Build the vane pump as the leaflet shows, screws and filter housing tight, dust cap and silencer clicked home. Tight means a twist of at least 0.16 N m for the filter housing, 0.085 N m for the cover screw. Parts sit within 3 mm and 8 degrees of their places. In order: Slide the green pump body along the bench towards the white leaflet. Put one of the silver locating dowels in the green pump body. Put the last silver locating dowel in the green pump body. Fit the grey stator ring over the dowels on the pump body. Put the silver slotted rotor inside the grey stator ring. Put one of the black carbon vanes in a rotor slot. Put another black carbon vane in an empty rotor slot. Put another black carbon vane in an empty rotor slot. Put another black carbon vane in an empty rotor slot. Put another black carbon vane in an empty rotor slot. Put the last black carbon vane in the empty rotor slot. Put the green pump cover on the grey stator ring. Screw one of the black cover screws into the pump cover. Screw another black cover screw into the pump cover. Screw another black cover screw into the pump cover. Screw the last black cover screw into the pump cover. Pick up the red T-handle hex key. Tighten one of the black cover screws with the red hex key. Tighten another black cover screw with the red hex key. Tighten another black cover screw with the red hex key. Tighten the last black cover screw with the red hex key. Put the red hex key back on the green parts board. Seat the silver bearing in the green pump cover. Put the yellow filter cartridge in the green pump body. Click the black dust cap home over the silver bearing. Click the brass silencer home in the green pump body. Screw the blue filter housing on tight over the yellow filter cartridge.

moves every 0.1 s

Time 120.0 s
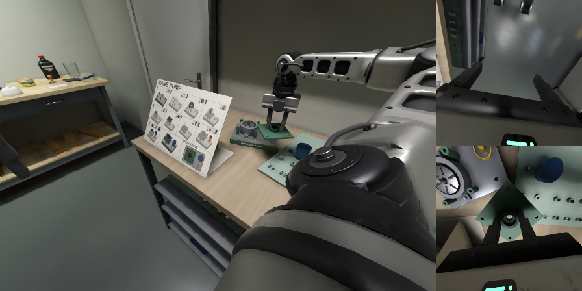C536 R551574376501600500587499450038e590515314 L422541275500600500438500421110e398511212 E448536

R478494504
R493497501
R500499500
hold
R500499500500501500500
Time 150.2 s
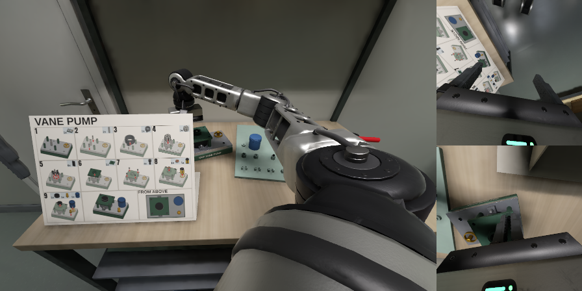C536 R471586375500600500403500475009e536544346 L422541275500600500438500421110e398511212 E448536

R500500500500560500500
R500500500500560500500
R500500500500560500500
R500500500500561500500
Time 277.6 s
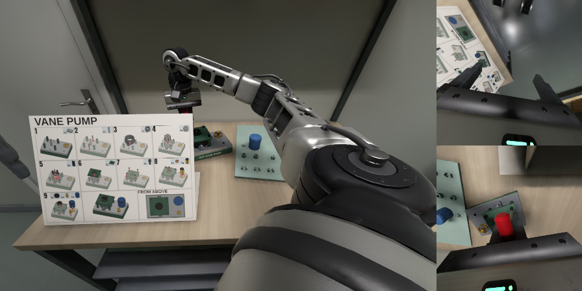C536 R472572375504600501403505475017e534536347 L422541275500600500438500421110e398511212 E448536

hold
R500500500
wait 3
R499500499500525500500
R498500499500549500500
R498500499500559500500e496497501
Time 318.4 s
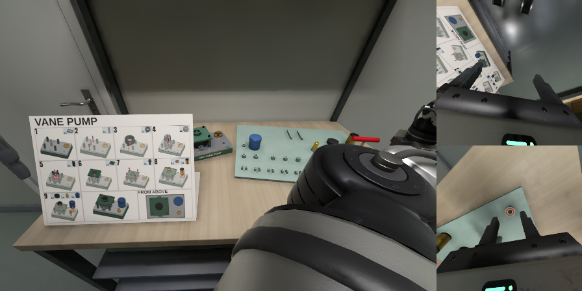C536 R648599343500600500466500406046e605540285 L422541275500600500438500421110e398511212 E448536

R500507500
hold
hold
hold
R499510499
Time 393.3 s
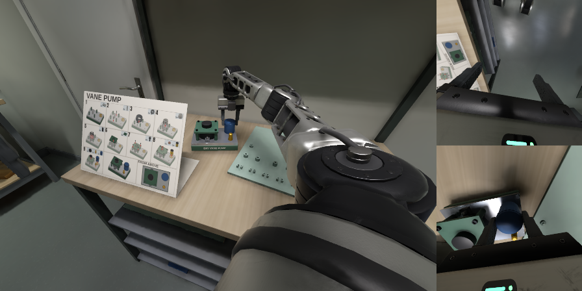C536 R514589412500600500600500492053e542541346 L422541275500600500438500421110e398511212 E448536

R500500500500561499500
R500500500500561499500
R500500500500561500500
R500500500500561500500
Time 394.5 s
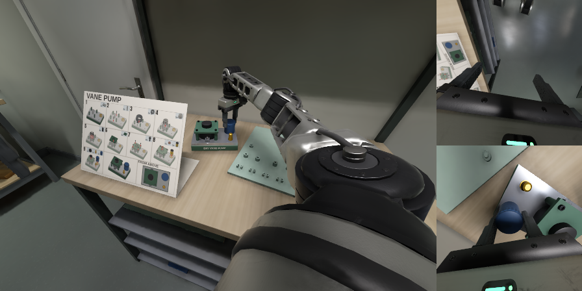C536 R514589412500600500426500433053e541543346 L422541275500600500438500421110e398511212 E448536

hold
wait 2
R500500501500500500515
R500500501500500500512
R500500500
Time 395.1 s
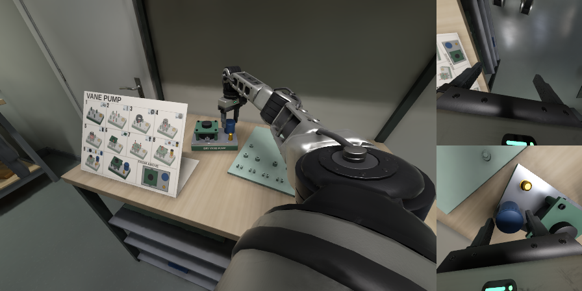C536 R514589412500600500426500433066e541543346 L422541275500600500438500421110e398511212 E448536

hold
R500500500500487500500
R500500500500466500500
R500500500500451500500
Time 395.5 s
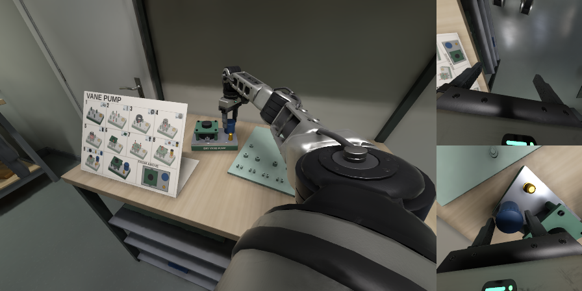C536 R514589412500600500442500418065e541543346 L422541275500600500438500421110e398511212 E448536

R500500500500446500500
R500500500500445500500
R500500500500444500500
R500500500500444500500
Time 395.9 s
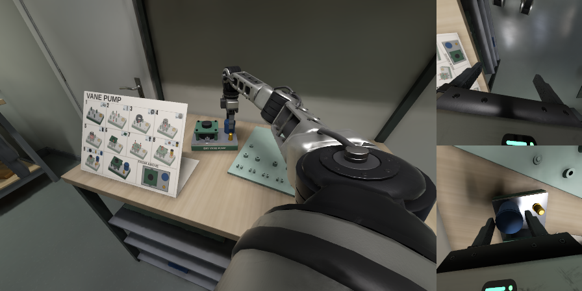C536 R514589412500600500519500402065e542542346 L422541275500600500438500421110e398511212 E448536

R500500500500445500500
R500500500500445500500
R500500500500444500500
R500500500500444500500
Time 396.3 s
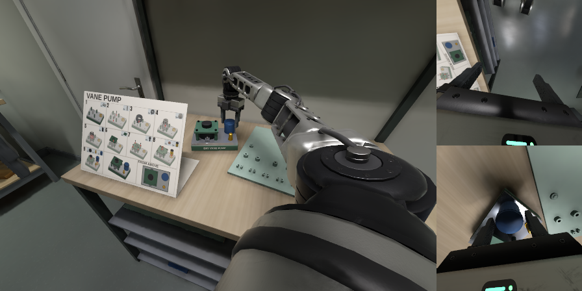C536 R514589412500600500584500446065e542542346 L422541275500600500438500421110e398511212 E448536

R500500500500445500500
R500500500500445500500
R500500500500445500500
R500500500500444500500
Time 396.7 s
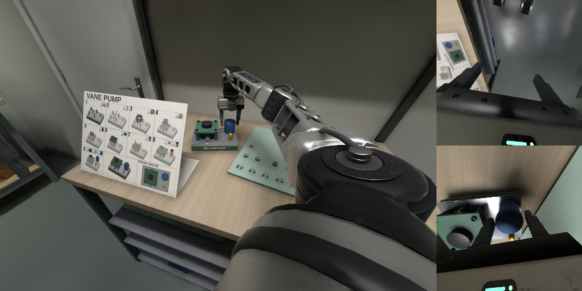C536 R514589412500600500597500524065e542541346 L422541275500600500438500421110e398511212 E448536

R500500500500444500500
R500500500500445500500
R500500500500445500500
R500500500500457500500
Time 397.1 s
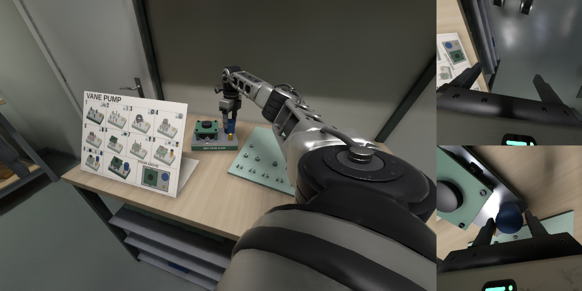C536 R514589412500600500549500587065e542541346 L422541275500600500438500421110e398511212 E448536

R500500500500478500500
hold
hold
hold
hold
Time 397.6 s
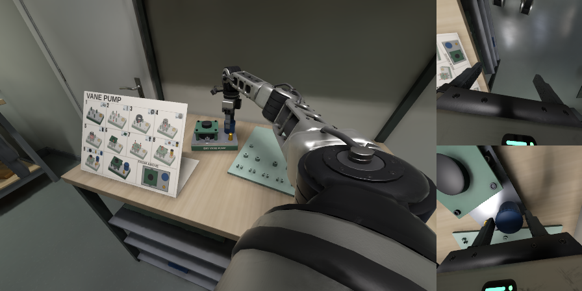C536 R514589412500600500532500595065e542541346 L422541275500600500438500421110e398511212 E448536

R500500500500500500460
R500500500500500500460
R500500500500500500460
R500500500500500500490
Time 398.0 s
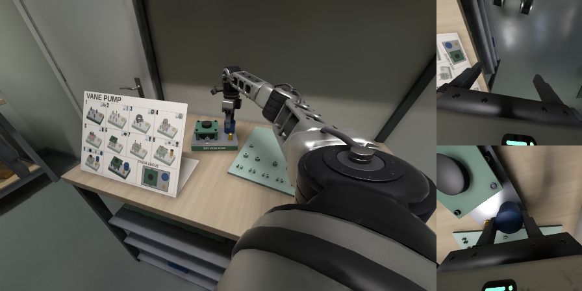C536 R514589412500600500532500595053e542541346 L422541275500600500438500421110e398511212 E448536

R500500500500513500490
R500500500500537500490
R500500500500554500500
R500500500500560500500
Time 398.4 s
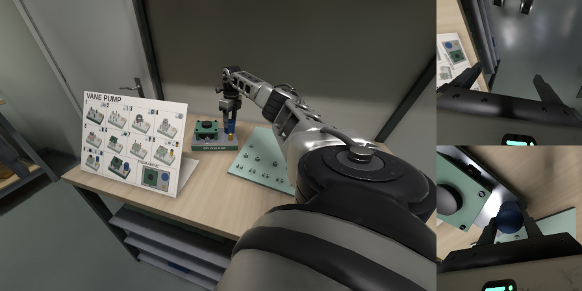C536 R514589412500600500570500571053e542541346 L422541275500600500438500421110e398511212 E448536

R500500500500561500500
R500500500500561500500
R500500501500561500500
R500500501500561500500
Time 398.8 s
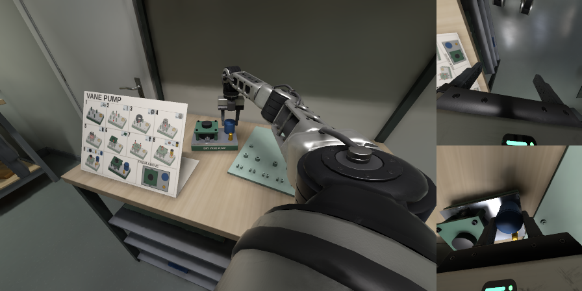C536 R514589412500600500600500490053e541541346 L422541275500600500438500421110e398511212 E448536

R500500501501561500500
R500500500501561500500
R500500500500561500500
R500500501500561500500
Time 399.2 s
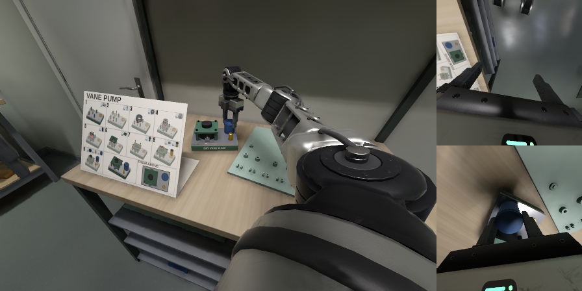C536 R514589412500600500555500416053e542542346 L422541275500600500438500421110e398511212 E448536

R500500500500547500500
R500500500500524500500
hold
hold
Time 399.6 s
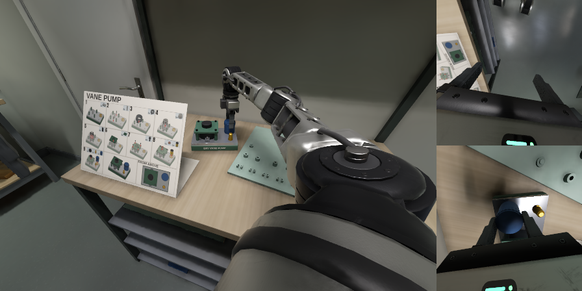C536 R514589412500600500515500401053e542542346 L422541275500600500438500421110e398511212 E448536

hold
hold
R500500500500509500500
R500500500500517500500
R500500500500513500500
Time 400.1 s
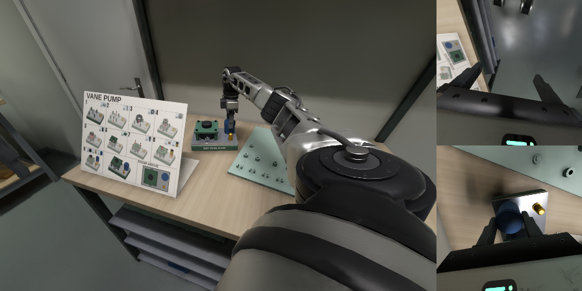C536 R514589412500600500504500400053e542542346 L422541275500600500438500421110e398511212 E448536

R500500500500506500500
hold
hold
R500500500500501500518
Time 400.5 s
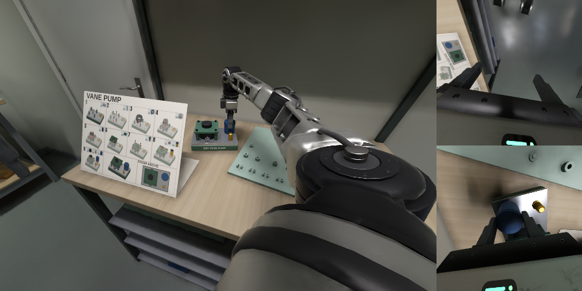C536 R514589412500600500500500400053e541542346 L422541275500600500438500421110e398511212 E448536

hold
hold
hold
hold
hold
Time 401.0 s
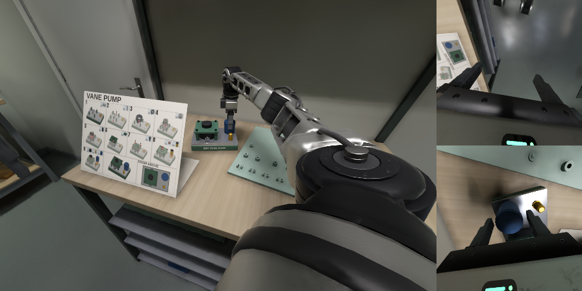C536 R514589412500600500499500400071e542542346 L422541275500600500438500421110e398511212 E448536

R500487500
R500475499
R501469490
R503470479
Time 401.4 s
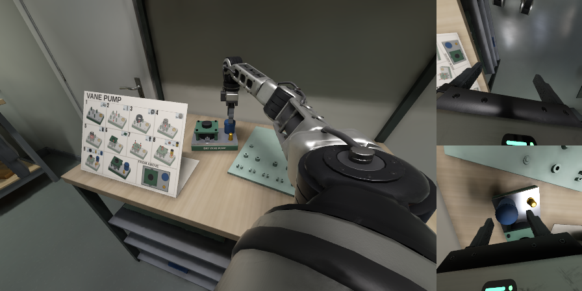C536 R514579409500600500499500400071e543540346 L422541275500600500438500421110e398511212 E448536

R505469469
R506468462
R506467459
R505469459
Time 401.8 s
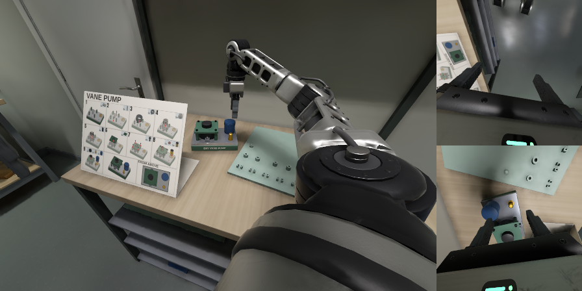C536 R516566394500600501499501400071e558538342 L422541275500600500438500421110e398511212 E448536

R504475466
R503482475e515492494
R502491487e508493496 Le500498500
R501497495
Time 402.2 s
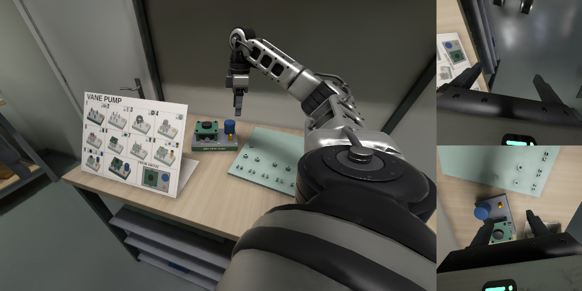C536 R517560385500600500499500400071e565535339 L422542275500600500438500421110e398511212 E448536

hold
hold
hold
hold
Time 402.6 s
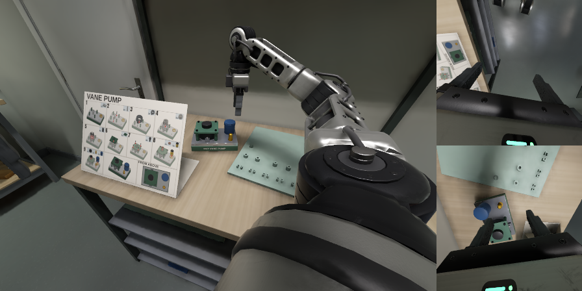C536 R517560385500600500499500400071e565535339 L422541275500600500438500421110e398511212 E448536

hold
hold
hold
hold
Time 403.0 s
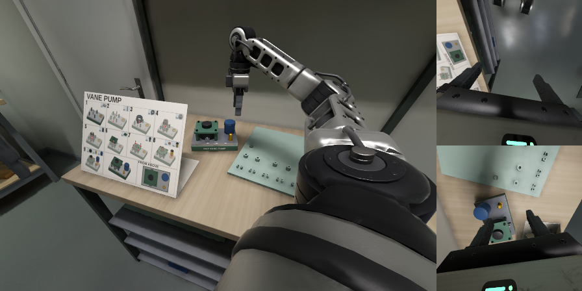C536 R517560385500600500499500400071e565535339 L422541275500600500438500421110e398511212 E448536

done
